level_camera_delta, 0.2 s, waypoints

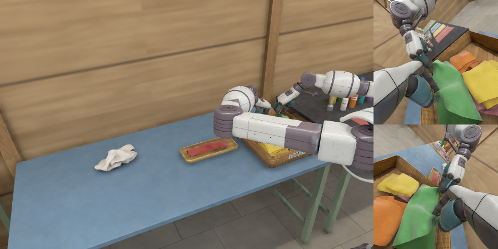R 528 949 1545, -9 98 18, -97 -4 -24, 0, tips 20 53 151, 28 72 154, 6 58 151. L 390 950 1490, -6 98 20, -88 5 -48, 0, tips 22 -48 153, 27 -69 154, 5 -62 153. Base. Camera 1898, -2 55 84, 100 4 0

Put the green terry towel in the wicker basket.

R495510511500500499500t505526488i501479492m501496497 L496508512t504467485i501521491m501508495 B500500500
